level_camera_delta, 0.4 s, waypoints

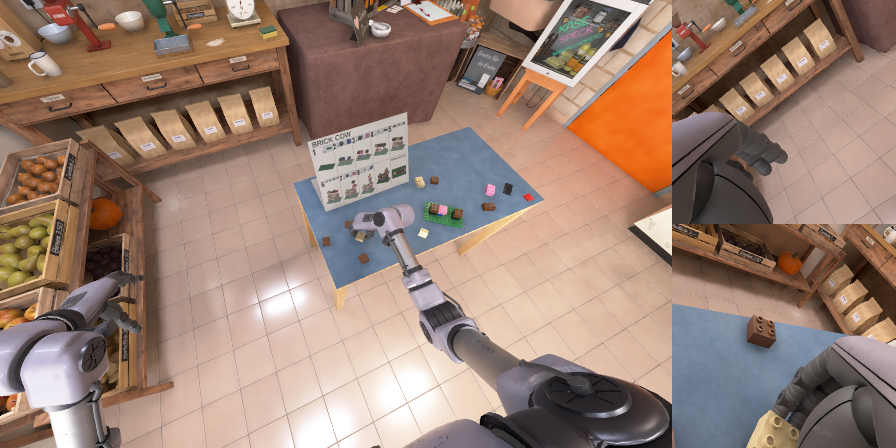R 96 807 376, 0 100 0, -94 0 35, 25, tips 15 26 124, 22 66 126, 5 66 125, -11 40 61, -27 38 55. L -457 535 80, 0 100 0, 39 0 -92, 96, tips 15 12 123, 26 -105 124, 5 -106 125, -16 -106 122, -40 -102 103. Base. Head -23 62. Camera 842, 0 88 47, 100 0 0

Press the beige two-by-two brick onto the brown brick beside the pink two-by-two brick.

R580480530499535500486t504533486i498481493m500483493r500501496l500501497 L501500500 B500499500 E501500
